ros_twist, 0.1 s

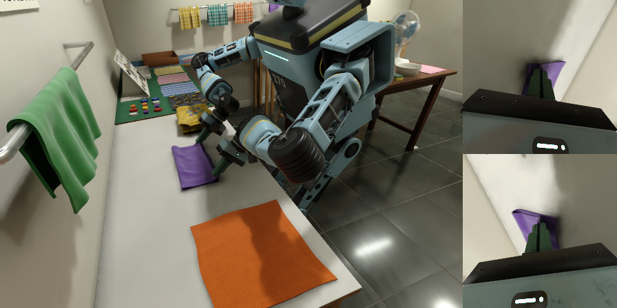R 450 -122 814, 71 1 -71, -71 -2 -71, 2. L 443 124 814, 70 2 -71, 71 2 70, 3. Base. Camera 587 780 1349, -25 -79 -56, -94 33 -5

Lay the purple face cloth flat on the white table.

right_twist: {linear: {x: -0.012, y: 0.004, z: -0.016}, angular: {x: 0.00, y: 0.00, z: 0.00}}
right_gripper: {position: 0.002}
left_twist: {linear: {x: -0.012, y: 0.003, z: -0.015}, angular: {x: 0.00, y: 0.00, z: 0.00}}
left_gripper: {position: 0.000}
cmd_vel: {linear: {x: 0.000, y: 0.000}, angular: {z: 0.00}}
